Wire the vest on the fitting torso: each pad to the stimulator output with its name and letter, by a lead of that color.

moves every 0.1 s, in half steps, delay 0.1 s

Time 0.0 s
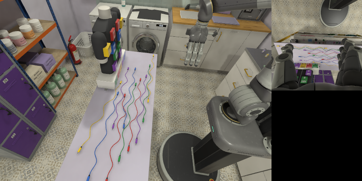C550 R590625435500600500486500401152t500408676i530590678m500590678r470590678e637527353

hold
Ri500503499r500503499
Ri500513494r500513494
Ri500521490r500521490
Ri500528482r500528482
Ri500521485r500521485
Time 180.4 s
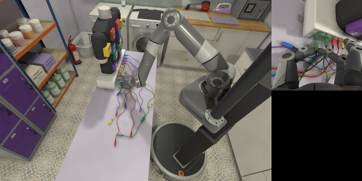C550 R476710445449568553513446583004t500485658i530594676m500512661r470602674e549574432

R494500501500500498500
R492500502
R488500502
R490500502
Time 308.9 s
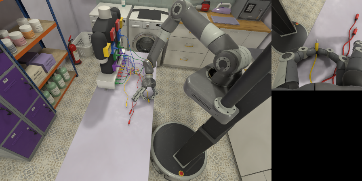C550 R533720413502578438403485479004t500485658i530618663m500512660r470618663e568575464

R499486496i500492506r500492506
R497468495502504498500t500511494i500492505m500482489r500492505
R487444488506514499500i500492505m500483490r500492505
R476424483510524500500t500509495i500492505m500485491r500493505
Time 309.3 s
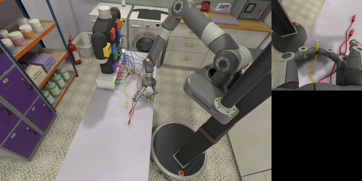C550 R532716413501579438403486481004t500485658i530608670m500512660r470609669e569571463

R463410487512532500500t500511493i500492504m500482489r500492504e517398462
R452402494514538499500t500510494i500494503m500483490r500495503
R442402504516542501500t500512493m500481488r500500499
R437406513519542502500t500513492i500496502m500478486r500498501
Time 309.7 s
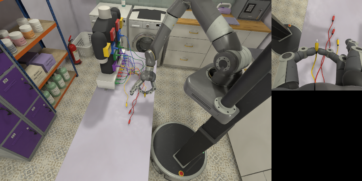C550 R522696411486585449401487506004t500485658i530599674m500512660r470600674e572550455

R437414523519542504500t500515490m500475483
R438420527520544506500t500517489m500473481r500495502
R443426530520544508500t500519487i500498501m500471478r500497501
R447430531520542508500
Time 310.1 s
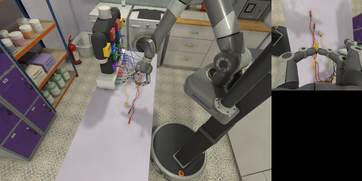C550 R508677417470591470409481536004t500485658i530596676m500512660r470598675e577530440

R448434535519540510500i500498500m500470478r500497501
R450436535519540514500
R454440536518540517500
R458440535516540519500
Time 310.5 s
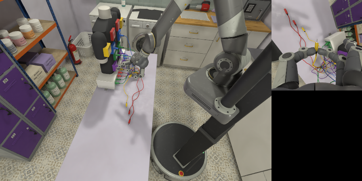C550 R497662425456590495426467559004t500485659i530594676m500512660r470595676e580518424

R460442533517540521500
R460444533515540523500
R462446532513540524500
R464446532511540524500
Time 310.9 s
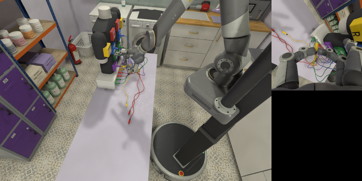C550 R488650433445581520454450573003t500485659i530594676m500511660r470595676e583513416

R465444530511542524500
R467444529511542524500
R466446525511542522500e482504481
R466450523510540518500t500520485m500471479e476508484
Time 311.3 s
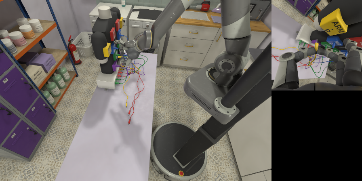C550 R480637440441568544488439578003t500485659i530594676m500511660r470595676e582512411

R469466517506528511500e474508491
R469482510503514505500
R481492506501506504500
hold
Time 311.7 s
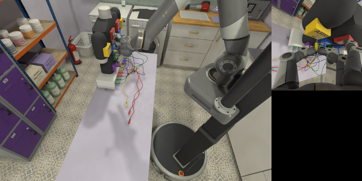C550 R474630444445562557507436577003t500485659i530594676m500511660r470595676e578513409

hold
hold
hold
hold
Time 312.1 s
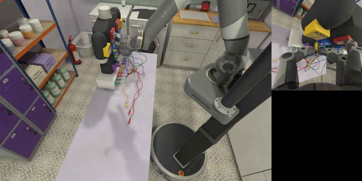C550 R474630444445561557508436577003t500485659i530594676m500511660r470595676e577514409

hold
R500502500
hold
R500500500
hold
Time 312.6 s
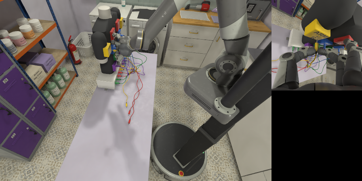C550 R474631444445561557508436577003t500485659i530594676m500511660r470595676e577514410

hold
R494498501500504492500
R490498500499508486500
R489500498500508488500t500521485m500472480
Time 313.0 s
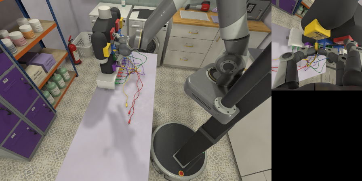C550 R473630444449563558507436576003t500485659i530594676m500511660r470595676e576514409

R494500499500504492500
R494498501
R492498502
R492500502
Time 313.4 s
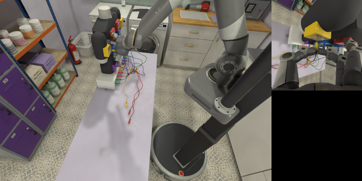C550 R471630444454566559506436576003t500485659i530594676m500512660r470595676e574515409

R494500501
hold
R498498500
hold
